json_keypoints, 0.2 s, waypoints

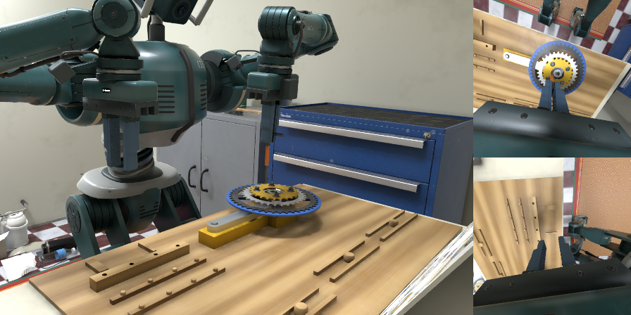R 350 -314 169, 0 0 -100, -99 -17 0, 26. L 411 -26 183, -4 0 -100, -7 100 0, 4. Base. Camera 875 -647 321, -64 73 -23, 75 67 4
{"right": {"points": [349.6, -314.4, 288.5, 372.4, -310.4, 168.5, 327.3, -318.2, 168.5]}, "left": {"points": [416.2, -25.0, 302.5, 410.1, -13.6, 182.6, 411.8, -37.6, 182.6]}, "base": [0.0, 0.0, 0.000]}

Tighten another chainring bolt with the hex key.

{"right": {"points": [349.6, -314.3, 288.5, 372.3, -310.4, 168.6, 327.3, -318.2, 168.5]}, "left": {"points": [406.9, -22.4, 302.0, 396.9, -15.3, 182.2, 405.2, -33.8, 182.1]}, "base": [-0.5, -0.4, 0.000]}
